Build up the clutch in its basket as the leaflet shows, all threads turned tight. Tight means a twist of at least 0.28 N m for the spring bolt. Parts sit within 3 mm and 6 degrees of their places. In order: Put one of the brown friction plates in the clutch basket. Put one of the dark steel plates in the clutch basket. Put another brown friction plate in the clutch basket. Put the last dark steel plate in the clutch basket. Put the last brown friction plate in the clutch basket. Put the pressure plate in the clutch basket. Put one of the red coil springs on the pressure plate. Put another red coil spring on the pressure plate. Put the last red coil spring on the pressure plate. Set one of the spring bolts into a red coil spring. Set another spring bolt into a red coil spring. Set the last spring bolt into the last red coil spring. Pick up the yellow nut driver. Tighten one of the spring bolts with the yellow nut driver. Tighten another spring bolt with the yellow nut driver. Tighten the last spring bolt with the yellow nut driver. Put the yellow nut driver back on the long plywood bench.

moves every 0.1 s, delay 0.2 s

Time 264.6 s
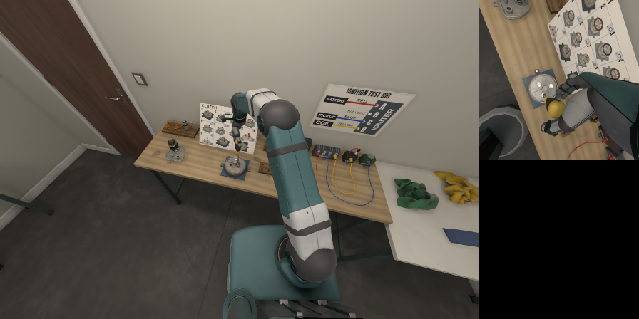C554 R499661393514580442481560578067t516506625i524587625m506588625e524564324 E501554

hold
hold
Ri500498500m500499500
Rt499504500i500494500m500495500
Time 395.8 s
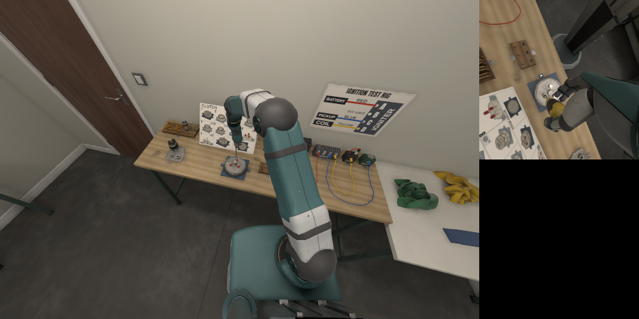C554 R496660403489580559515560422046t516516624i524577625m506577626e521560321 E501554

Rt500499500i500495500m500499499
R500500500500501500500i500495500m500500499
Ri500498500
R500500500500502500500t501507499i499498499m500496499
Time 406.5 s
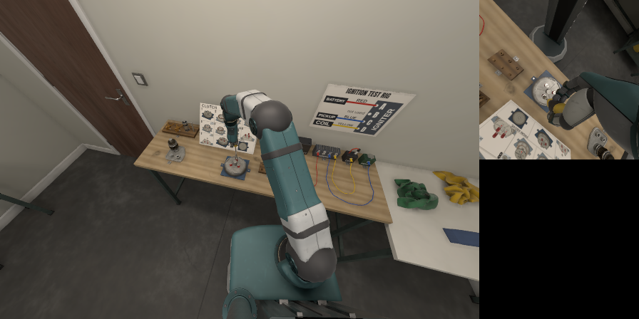C554 R496661403522580555472559425028t515527622i524564624m505576625e519564323 E501554

R497501506502552500500
R498501507502553500500
R500501507501554500500
R501502507501555500500
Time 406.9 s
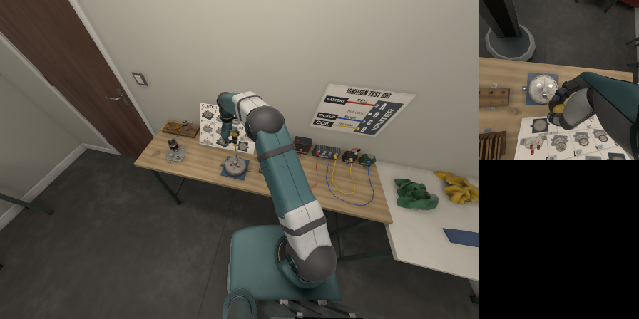C554 R495660404555580525428560466028t516527622i524563624m506576625e517571327 E501554

R503502507501555500500
R505502506500555500500
R506501506500556500500
R506502505499556500500
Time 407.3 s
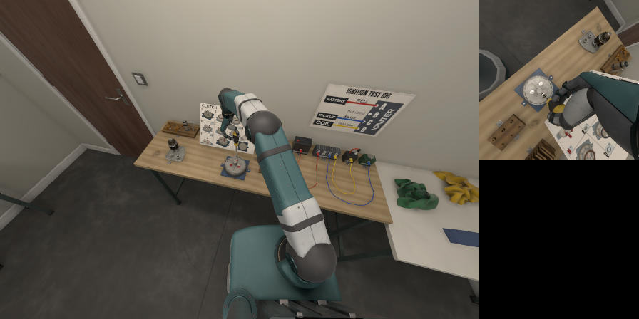C554 R495661405556580478426560529027t515527623i524563624m506575625e518577331 E501554

R507502503499556500500
R507501501499556500500
R508501500499556500500
R508501500498556500500
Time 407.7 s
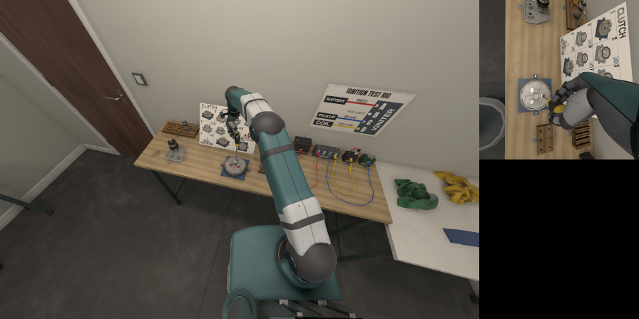C554 R495661405521581445471559575027t515527623i524562624m506575625e522577332 E501554

R507502498498555500500i498491497
R507502496498555500500
R506502494498554500500
R505502494498553500500
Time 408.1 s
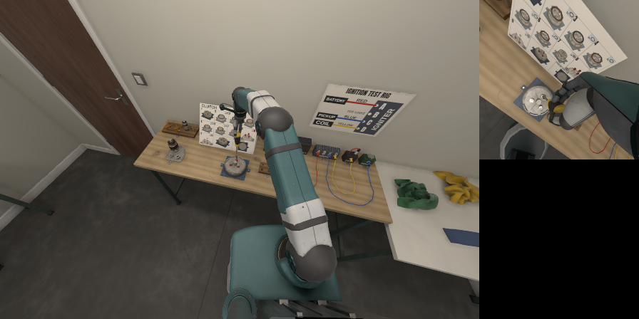C554 R496661405473580447535559572026t515527623i524562624m506574625e525571330 E501554

R504502494498553500500
R502502493499552500500
R501502493499551500500
R499502493499551500500
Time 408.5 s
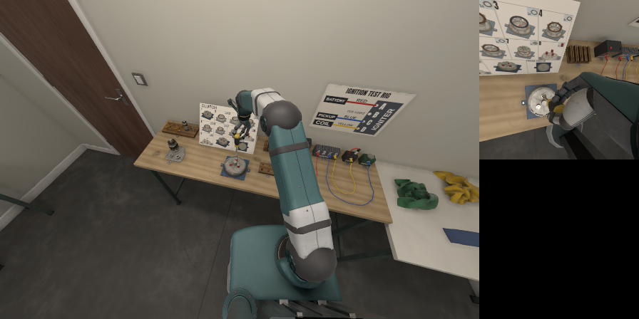C554 R497661405443580481575560526026t516527623i524562624m506574625e527564325 E501554

R498502494499551500500
R497501495500550500500
R496502495500548500500
R496502496500544500500
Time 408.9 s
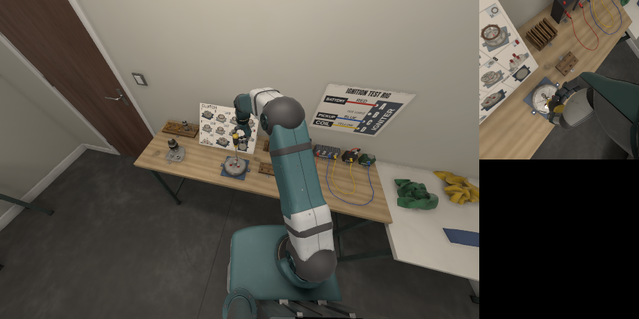C554 R497661404445580524573560467026t516527623i524562624m506574625e525560322 E501554

R496502498501539500500
R497502499501530500500
R497501500501521500500t501524493
R498501501501512500500
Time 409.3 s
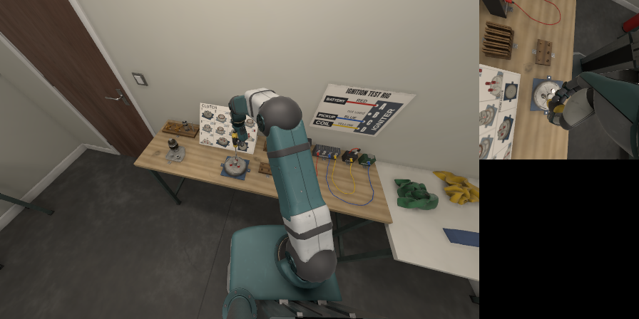C554 R497661403467581549544559433026t515527623i524562624m506574625e523560321 E501554

Rm499477491
hold
hold
R500502501
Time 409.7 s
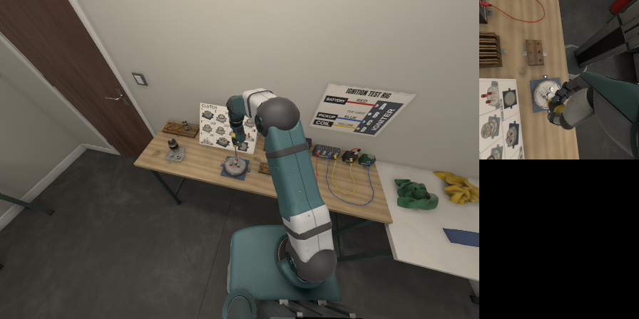C554 R496661403473581552537559428026t515527623i523561624m505574625e523560321 E501554

hold
R500500501500500500500
R500500501
Rt502527491i498489497m500474490
hold
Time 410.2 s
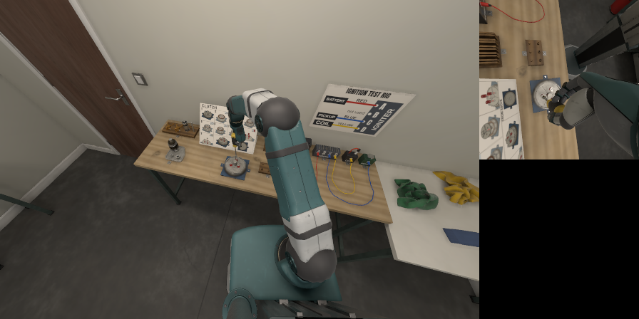C554 R497660403473582551537558427024t515528623i523560624m505573625e522560321 E501554

Rt501517495i499494498m501484495
R500502502503499501500t500503499i500500499m501498499
R500503502t500499500i500503500m500503500
Rt499497500i500505500m500505500
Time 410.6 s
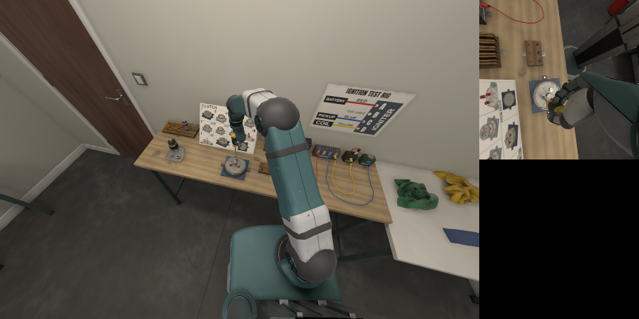C554 R496660403473582551537558427024t516527623i523560624m505572625e523560321 E501554

Rt499492500i500513501m500509500
Rt500480501i501524501m500519500
R501500500501496500500t500483501m501512500
R502499501501489500500m501504500
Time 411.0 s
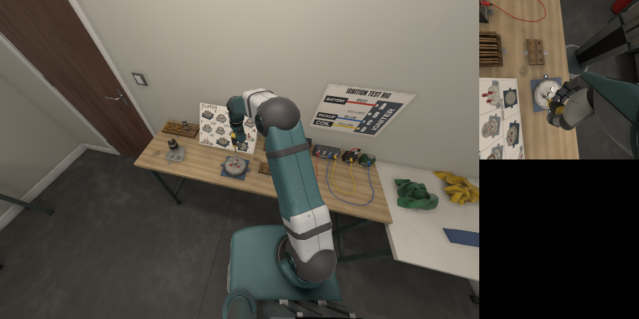C554 R497661403472580553537560429039t515521623i523570625m505580625e523560320 E501554

R502499502500480500500t500497500i500504500m501498500
R503500502500471500500
R503500503500462500500i500501500
R503499504500455500500
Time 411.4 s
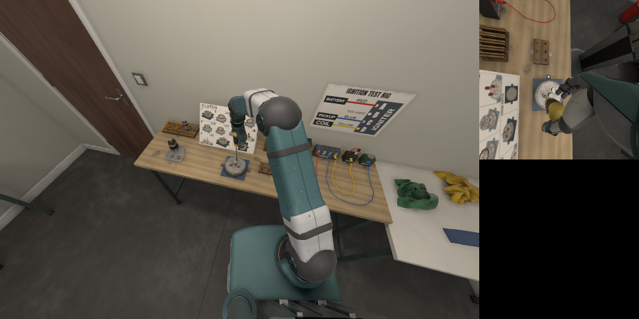C554 R497661404461580546552560439066t515506624i524586625m506588625e524559321 E501554

R503500505500450500500
R501500506500448500500
R500500506500447500500
R499500506500447500500
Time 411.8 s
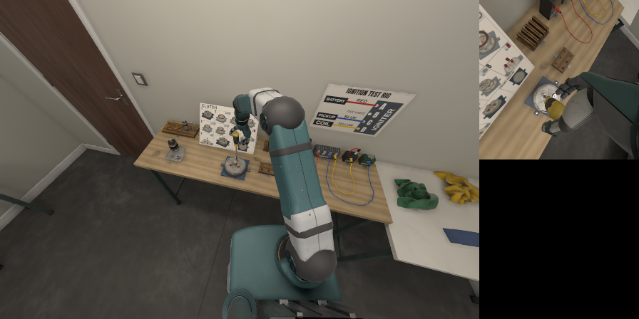C554 R497661404441580510579560486066t515506624i524587625m506588625e526562324 E501554

R498500506500446500500
R497500505500445500500
R496500504501445500500
R494500503501444500500
